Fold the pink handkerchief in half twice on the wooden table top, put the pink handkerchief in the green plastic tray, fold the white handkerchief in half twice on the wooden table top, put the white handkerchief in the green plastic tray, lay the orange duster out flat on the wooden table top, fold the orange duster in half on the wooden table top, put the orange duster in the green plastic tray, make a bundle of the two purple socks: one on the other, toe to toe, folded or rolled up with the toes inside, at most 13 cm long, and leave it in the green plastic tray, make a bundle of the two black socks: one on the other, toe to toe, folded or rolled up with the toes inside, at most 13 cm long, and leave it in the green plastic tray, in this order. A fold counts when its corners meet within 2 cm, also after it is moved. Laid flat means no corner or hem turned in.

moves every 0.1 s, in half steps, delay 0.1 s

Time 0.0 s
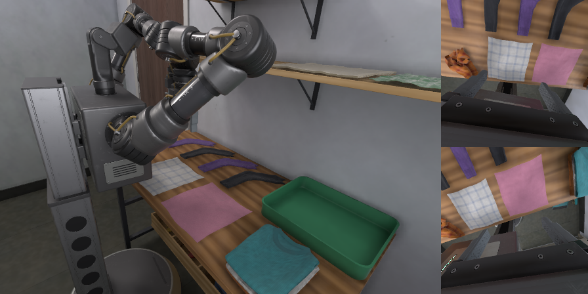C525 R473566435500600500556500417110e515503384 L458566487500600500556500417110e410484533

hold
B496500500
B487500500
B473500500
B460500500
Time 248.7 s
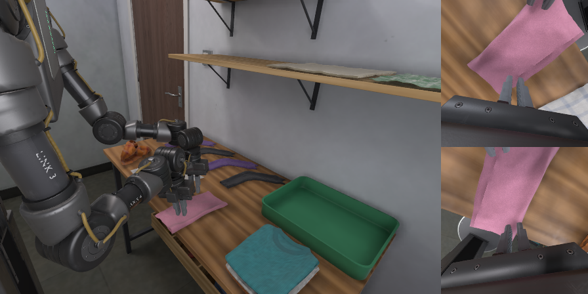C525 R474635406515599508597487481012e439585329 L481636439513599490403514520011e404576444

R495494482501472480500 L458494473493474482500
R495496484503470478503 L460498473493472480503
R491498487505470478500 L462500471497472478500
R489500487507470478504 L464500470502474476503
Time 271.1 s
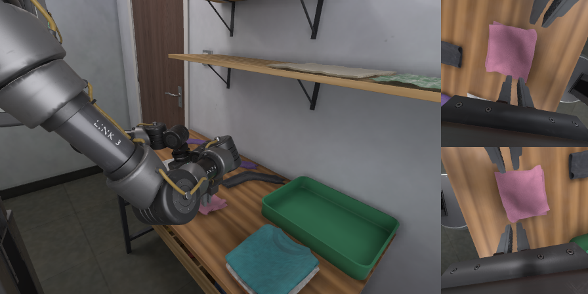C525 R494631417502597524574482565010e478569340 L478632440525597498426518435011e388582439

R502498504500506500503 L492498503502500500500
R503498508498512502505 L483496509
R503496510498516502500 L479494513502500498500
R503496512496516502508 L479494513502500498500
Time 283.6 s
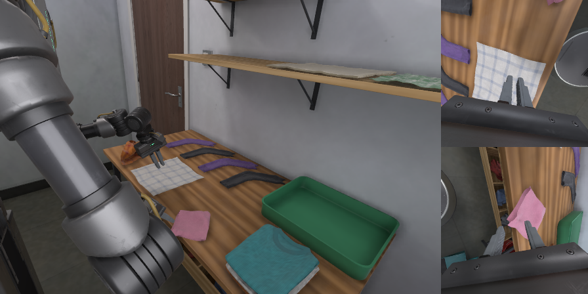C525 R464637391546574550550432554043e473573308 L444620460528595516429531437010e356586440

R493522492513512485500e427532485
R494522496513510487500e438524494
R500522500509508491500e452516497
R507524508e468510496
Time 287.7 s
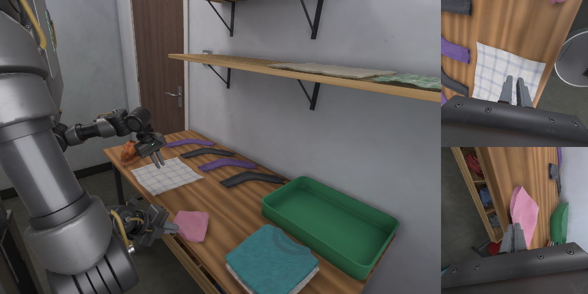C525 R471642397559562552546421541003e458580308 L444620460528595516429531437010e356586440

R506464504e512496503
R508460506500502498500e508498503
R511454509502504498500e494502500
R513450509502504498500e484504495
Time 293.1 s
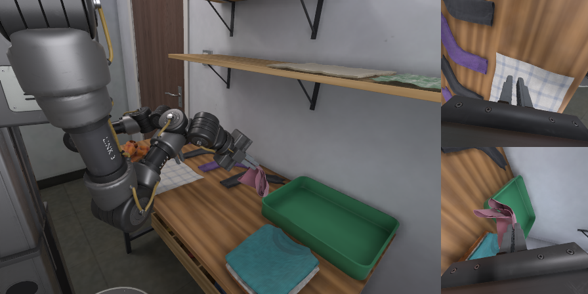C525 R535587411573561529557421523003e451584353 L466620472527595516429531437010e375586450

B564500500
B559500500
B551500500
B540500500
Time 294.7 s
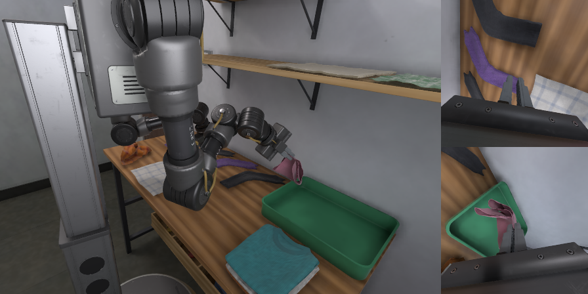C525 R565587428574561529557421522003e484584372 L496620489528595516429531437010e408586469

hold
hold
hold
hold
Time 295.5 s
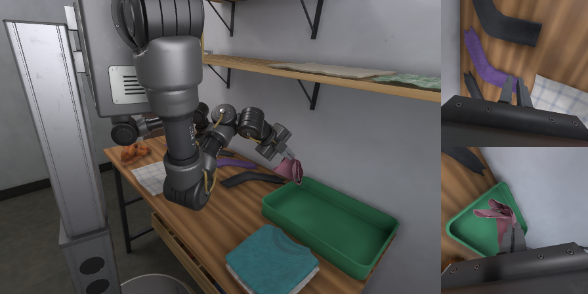C525 R565587428573561529557421522003e484584372 L497620489528595516429531437010e408586469

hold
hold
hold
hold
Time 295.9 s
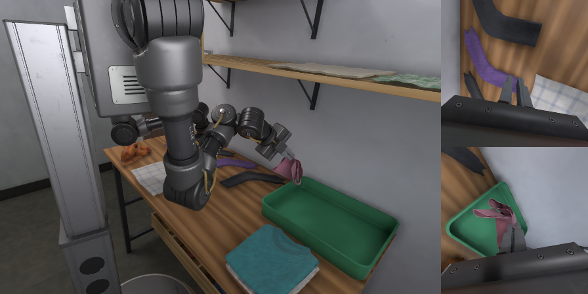C525 R565587428574561529557421522003e484584372 L497620489528595516429531437010e408586469

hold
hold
R511500491e496500502
R521502481500498502500e492500501
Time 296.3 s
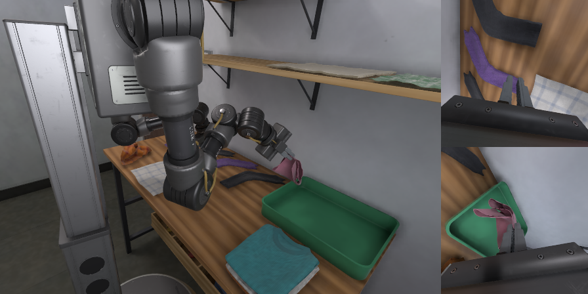C525 R565587428574561529557421522003e484584372 L497620489528595516429531437010e408586469

R528504474500498504500e492500501
R532504474498498504500e498498500
R536504472e513500491
R540504470498498504500e530502476
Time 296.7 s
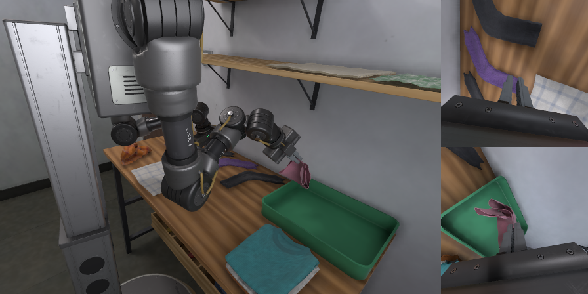C525 R571588423572563530558423524003e483584373 L497620489528595516429531437010e408586469

R546506467498498506500
R552508465498498506500
R556510464497502508500
R562510464497504510500e544496477
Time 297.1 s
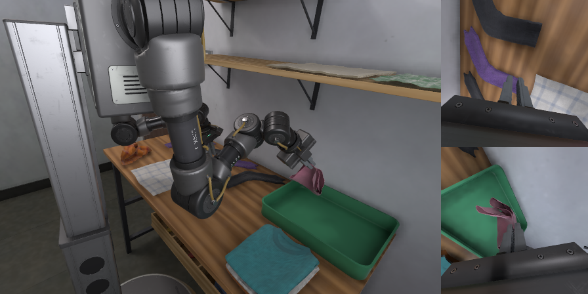C525 R581590417569566529561425526003e490585367 L497620489528595516429531437010e408586469

R570510466497508512500
R574512467497510514500
R580514471495512514500
R582516475495514514500
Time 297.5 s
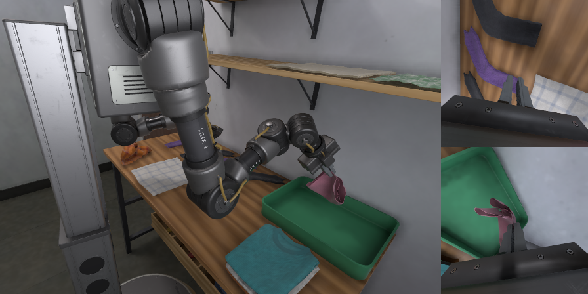C525 R595592410564573524569432524003e499583366 L497620489528595516429531437010e408586469

R584516477495516514500
R581514479497516516500
R581512481497520518500
R579512485497522518500e586450532
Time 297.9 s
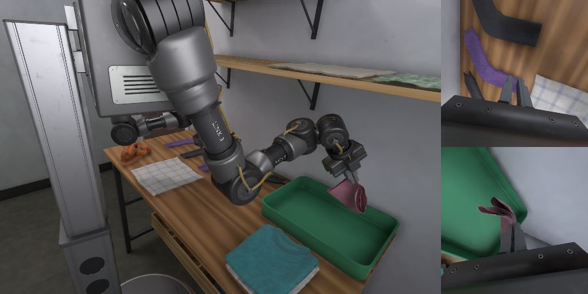C525 R612595406558580515578440518003e513577372 L497620489528595516429531437010e408586469

R575512489497522518500
R564514496497520516500
R554512497497520514500
R544512501497516512500
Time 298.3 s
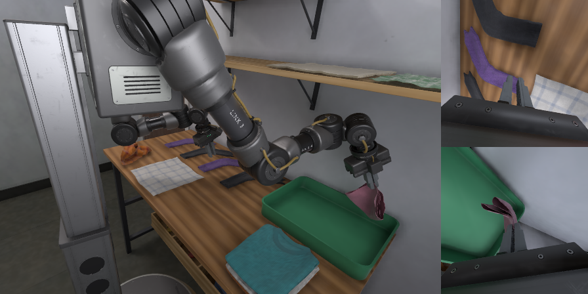C525 R627598404549587505587450507003e530567379 L497620489528595516429531437010e408587469

R536514500499514512500
R528518502501514514500
R522520503501514512500
R518518505499512510500
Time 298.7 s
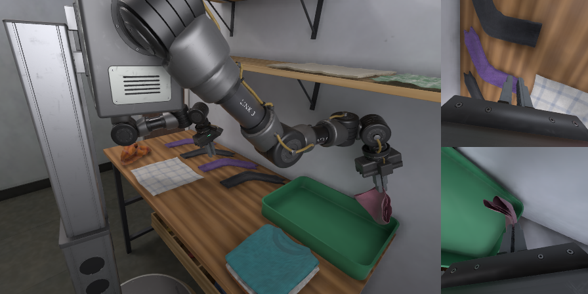C525 R634602404541591500591459498003e539557384 L497620489528595516429531437010e408587469

R510512503500506506500
hold
hold
hold
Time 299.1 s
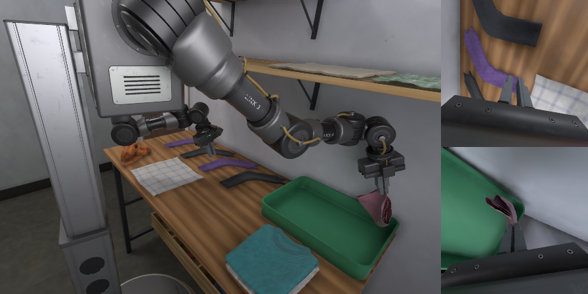C525 R636604405538592498592462494003e543551386 L497620489528595516429531437010e408587469

hold
hold
hold
hold
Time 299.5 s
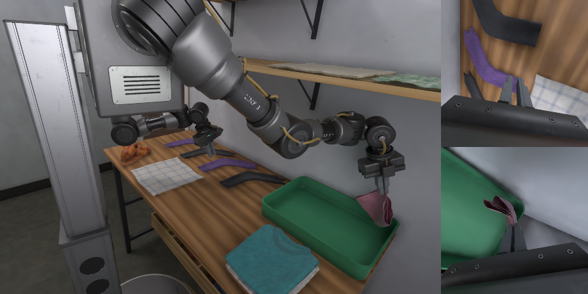C525 R636604405538592498592462495003e543551386 L497620489528595516429531437010e408587469

hold
hold
hold
hold
hold
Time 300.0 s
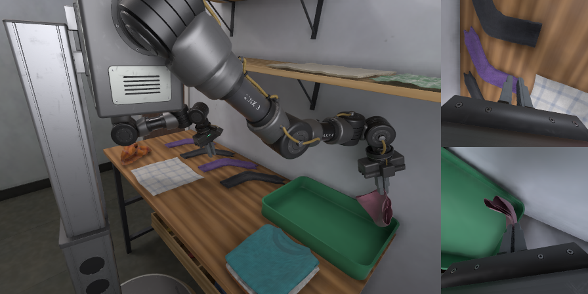C525 R636604404538592498592462495003e543551386 L497620489528595516429531437010e408587469

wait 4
R510502501500500498500
R522506501498500494500
R524510502499502492500
R518512501499502490500
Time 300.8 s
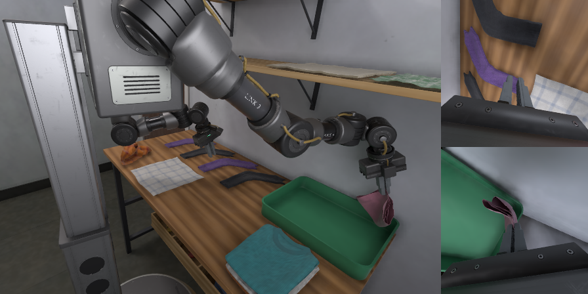C525 R638604405540592498592460495003e544550387 L497620489528595516429531437010e408587469

R508514503
R498520502
R486526501502500502500
R474528500502500504500
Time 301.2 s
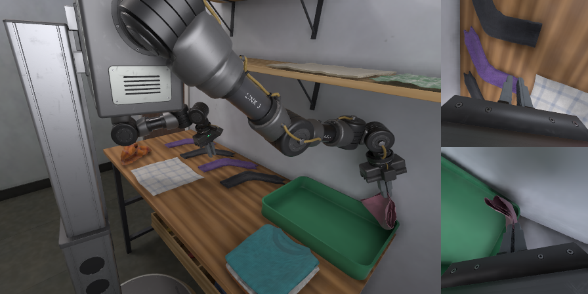C525 R640607405544590497590456494003e544550387 L497620489528595516429531437010e408587469

R464526500502500506500
R460522501499500508500
R454520503499500508500
R452520505500500506500e470526504
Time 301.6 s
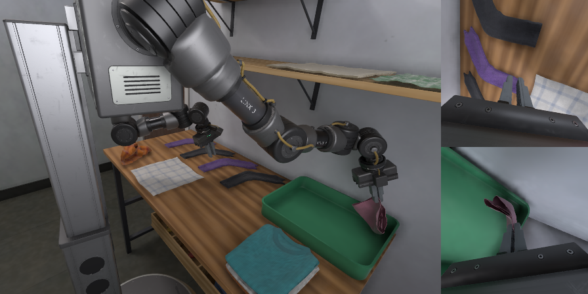C525 R634613405540592498591460494003e540555386 L497620489528595516429531437010e408587469

R452524503500500502500
R458526503500500496500
R460532501501500492500
R464532502499500492500
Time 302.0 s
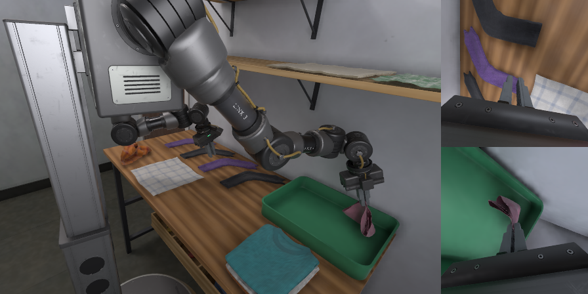C525 R624617406539592498592461494003e532561386 L497620489528595516429531437010e408586469

R468532500499500492500
R474530502499500492500
R478528503501500490500
R480526503501500490500
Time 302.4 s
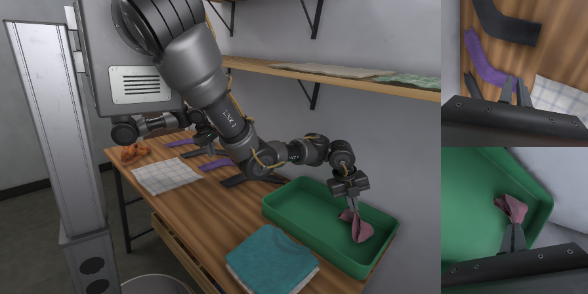C525 R618624406544590497589456495003e523568386 L497620489528595516429531437010e408586469

R484524501501500490500
R486522501499500492500
R488522499498500494500
R490518501500500494500
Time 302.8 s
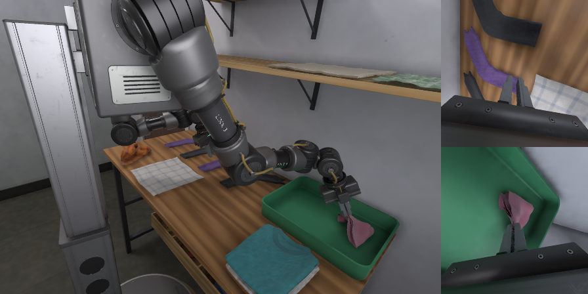C525 R614629406550586497586450495003e517572385 L497620489528595516429531437010e408586469

R494512500
hold
hold
hold
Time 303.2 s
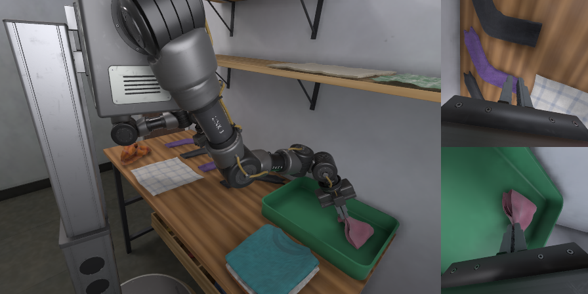C525 R613631407552585497585447495003e514573385 L497620489528595516429531437010e408586469

hold
R496496496
R493494492
R489492487500500502500
R485492485500502504500
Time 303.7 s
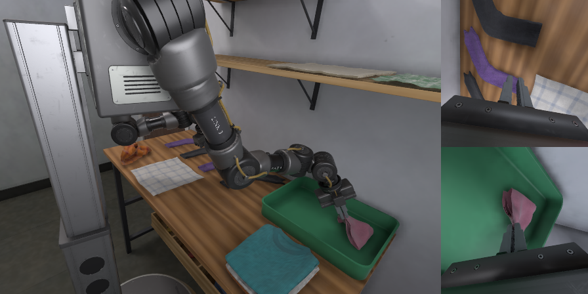C525 R612631406552585497585448495003e513574384 L497620489528595516429531437010e408586469

R483494483500502506500
R481498481500500506500
R479502479499500508500
R479504479501500508500e488508493
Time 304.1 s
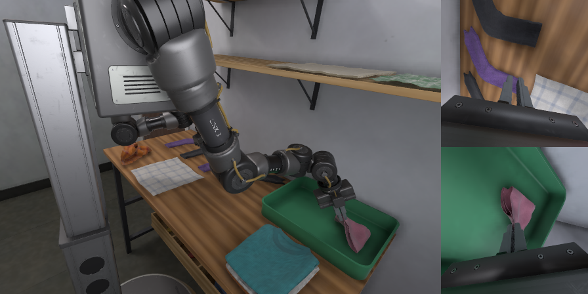C525 R609630402549587497587451495003e512575382 L497620489528595516429531437010e408586469

R481506481501500508500
R483508483500500506500
R487510487500500504500
R489508489500500504500
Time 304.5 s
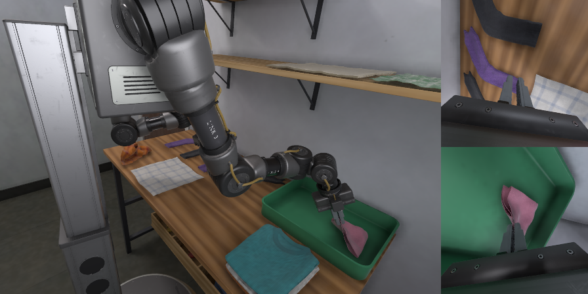C525 R605631398545589497589455495003e510577380 L497620489528595516429531437010e408587469

hold
R498502498
hold
hold
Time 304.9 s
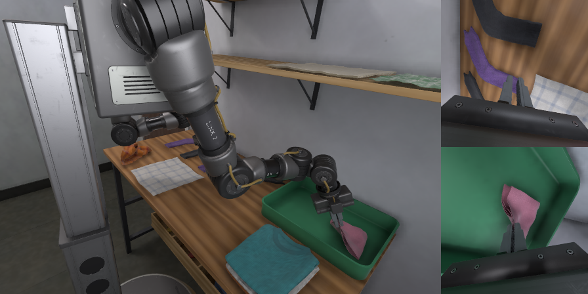C525 R604632397544590497590456495003e509577379 L497620489528595516429531437010e408587469

hold
R496504500500500498500
R490508497500498496500
R486516497500496496500
R484520497500494494500
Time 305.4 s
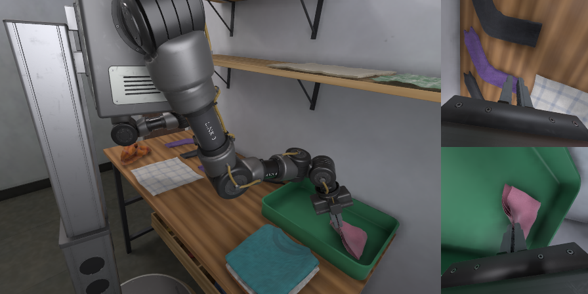C525 R603633397545589497589455495003e508578379 L497620489528595516429531437010e408587469

R486522499500494494500
R486526497500494494500
R488526497
R488526497500498496500
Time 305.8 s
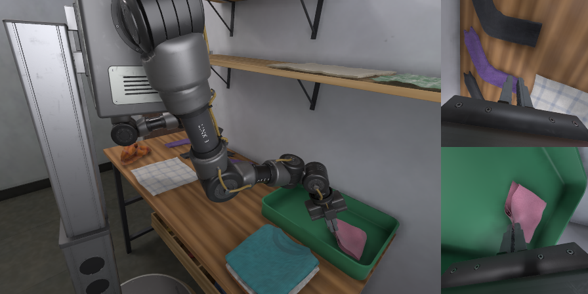C525 R600637396548588499588452499003e502580378 L497620489528595516429531437010e408587469

R494520500
R494516500
R498510500
R498506500
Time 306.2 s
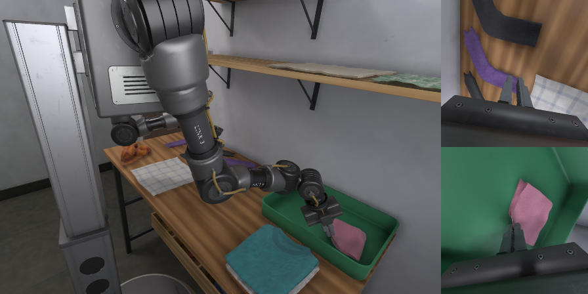C525 R599641396550587500587450499003e500581377 L497620489528595516429531437010e408587469

hold
hold
R504500502
R510498507500500502500
R515496509
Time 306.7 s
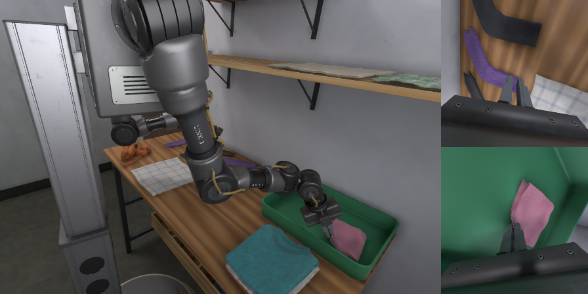C525 R599642396550587500587450499003e500581377 L497620489528595516429531437010e408587469

R519498513500500500500
R523500516500498496500
R525502518501496492500
R527502518501494490500
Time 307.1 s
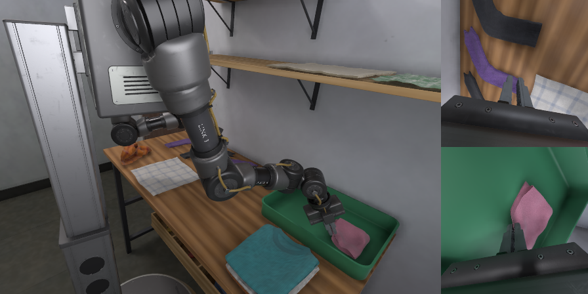C525 R603642399551586500586449500003e504579379 L497620489528595516429531437010e408587469

R529502518501494488500
R529502516501496486500e513492511
R529502516501496486500
R525502518501496488500
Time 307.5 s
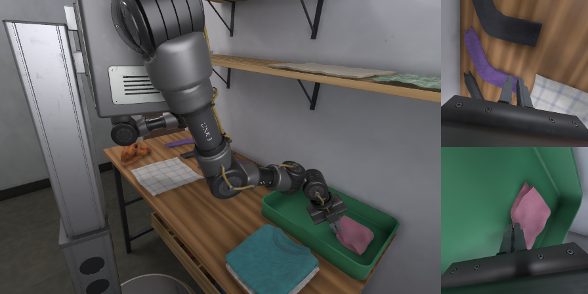C525 R608642402557582502582443503003e506578380 L497620489528595516429531437010e408586469

R521502513501496490500
R517502511501498492500
R514502507500498494500
R508500505
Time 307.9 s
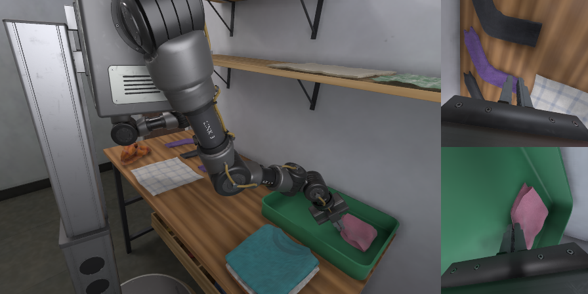C525 R613642405563578503578437504003e508577381 L497620489528595516429531437010e408586469

hold
hold
hold
R498502500500502500500
R496502502500504500500
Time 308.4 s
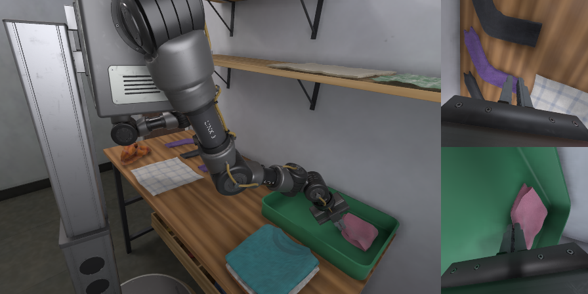C525 R613642406564577504577436505003e509577381 L497620489528595516429531437010e408586469

R492500501500504500500
R488500503500506500500
R486502503500506500500
R488500503500506500500
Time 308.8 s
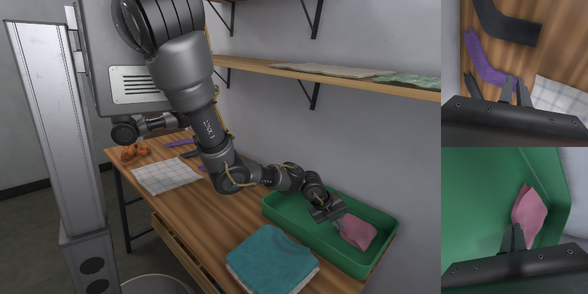C525 R612642406564577502577436502003e508577382 L497620489528595516429531437010e408586469

R492500501500506500500
R494500500
hold
R498502500500502500500
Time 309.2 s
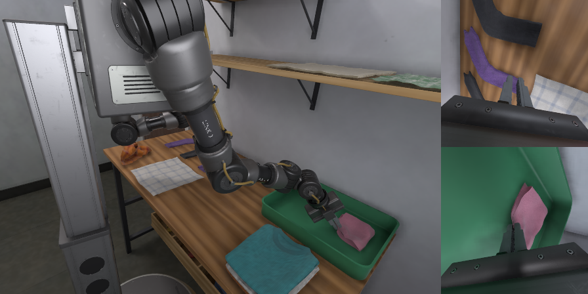C525 R610642406564577500577436500003e506577383 L497620489528595516429531437010e408586469

hold
hold
hold
R500496500500500500511
R500492500
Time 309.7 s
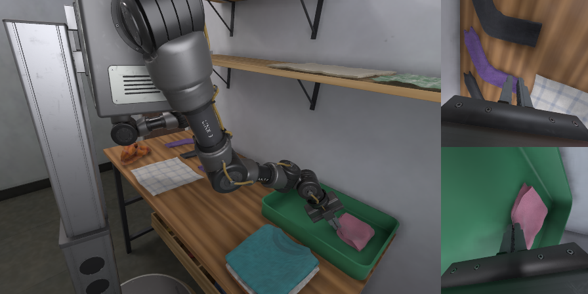C525 R610642406564577499577436499003e506577384 L497620489528595516429531437010e408586469

hold
hold
hold
R492496499500500502500
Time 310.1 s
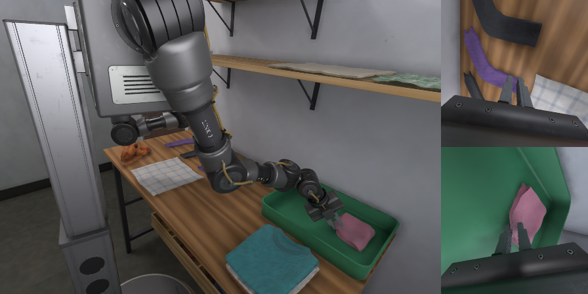C525 R610641406564577499577436499014e506577384 L497620489528595516429531437010e408586469

R482494501500500504506
R474490500
R472488500500500504503
R472480500500498506500e477510488
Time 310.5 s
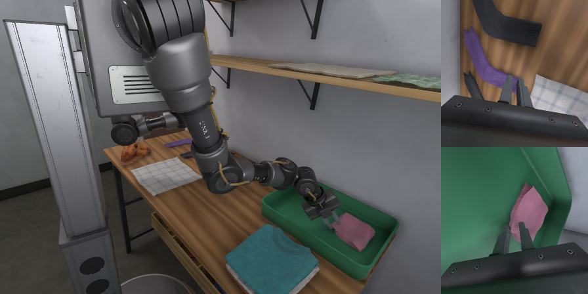C525 R606640406563578499578437499023e503578384 L497620489528595516429531437010e408586469

R474476498500496506500e481512479
R476466498499494508500
R478458501499492510503
R482450503499490510500
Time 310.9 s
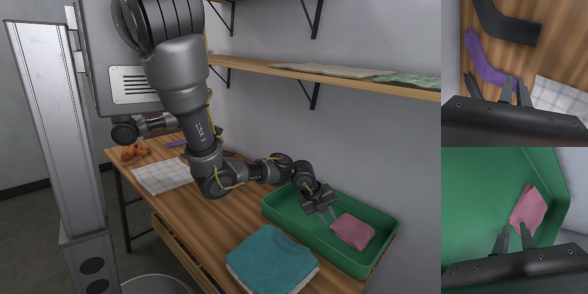C525 R601634406559581501581441502026e499580381 L497620489528595516429531437010e408586469

R484450503499488510500
R488454505499486510500
R492458505499486512500
R496464504499486510500
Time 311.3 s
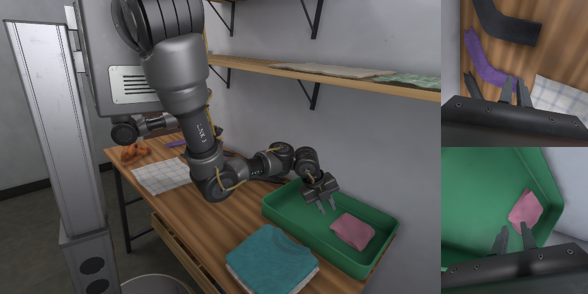C525 R598625407553585505584447509026e499580378 L497620489528595516429531437010e408586469

R498466502499488510500
R498474502499490508500
R500476502500492506500
R498488502
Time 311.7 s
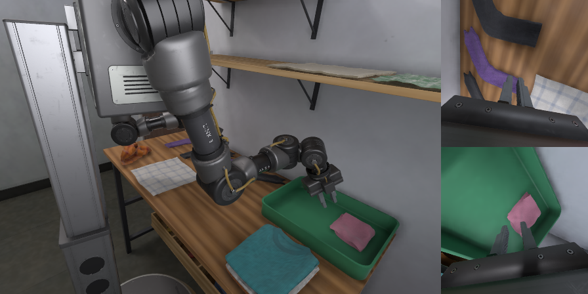C525 R597618408547588509586452516026e504580375 L497620489528595516429531437010e408586469

hold
hold
hold
R486500505500498500500 L504500498500502500500
R471500512500498502497 L506498494500504500500
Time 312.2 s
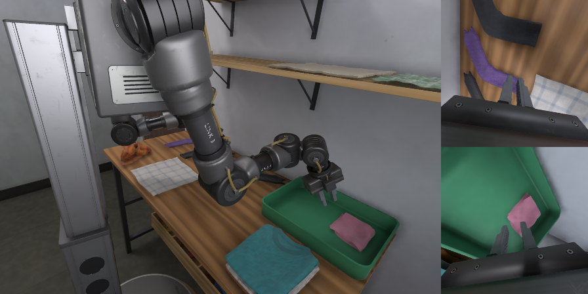C525 R597617408546588510587453517026e505580374 L497620489528595516429531437010e408586469

R457500517500496502500 L511498491500506498500
R453500519500496502497 L511498491502506498503
R446500523500494504500e489508481 L513498491502508498500
R438500526500494504497e493506478 L515496489502508498495
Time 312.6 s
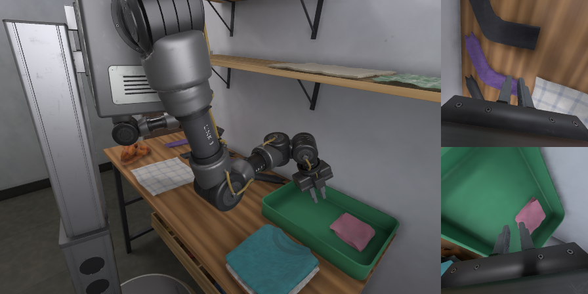C525 R588617411545589511587454520020e503581371 L499620488529594515427532440013e409586469

R430500530502492504500e498504470 L519498487500510498500
R422500533502492504496e513504451 L519496485502510500500
R418500535502492504500e534498436 L521496483502512500500
R412500534500490506497e547490431 L523494481502512498500
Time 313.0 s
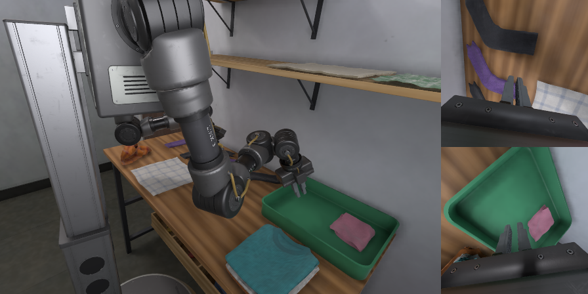C525 R571617419542590514586456525013e505582360 L503619485531594514422534447006e413587470

R409500536500490506500e548484443 L523496481500512496500
R407500538502490506500e547482461 L521496483502512498500
R409500536502490506500e543484481 L519498485502512498503
R416498535502490506497e540482495 L521496485502512498494
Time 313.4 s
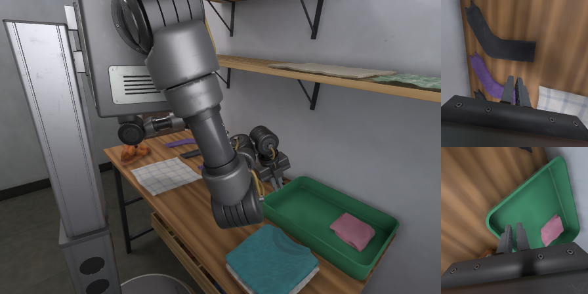C525 R555618425538591516586459530010e513580352 L507619482533593513419535453006e415586471

R426496531500492506500e534482504 L519496485500510498500
R432498528500494504495e527488510 L517498487500510498500
R442498524502494504500e521490513 L515498491500508498500
R448498523502494504500e515492517 L513498491502506498500
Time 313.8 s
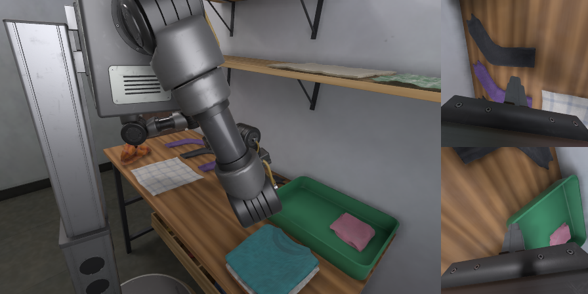C525 R540618430535592518586461534000e521576352 L511618479536593511416537459000e418586471

R455498521 L510498493502506500500
R463500518500496502500 L508498495500506500500
R477500511
hold
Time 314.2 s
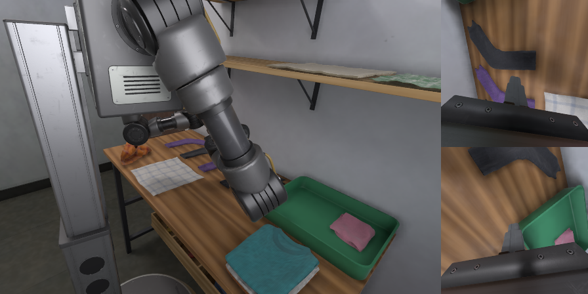C525 R532618434532593519585463537000e524575355 L513618478536593510415537463000e420586471

hold
hold
hold
B499500498
B498500491
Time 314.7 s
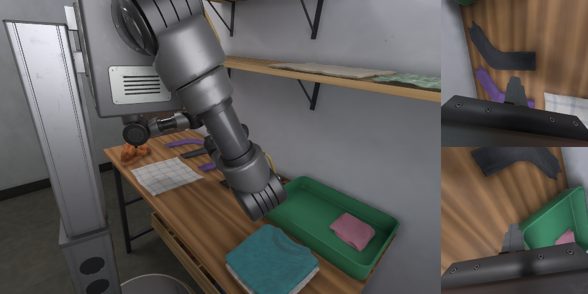C525 R531617434532593520585463537000e524575356 L513618477536593510415537463000e420586470

B495500481
L500500496 B492500470
R498500496 B489500460
B487501451
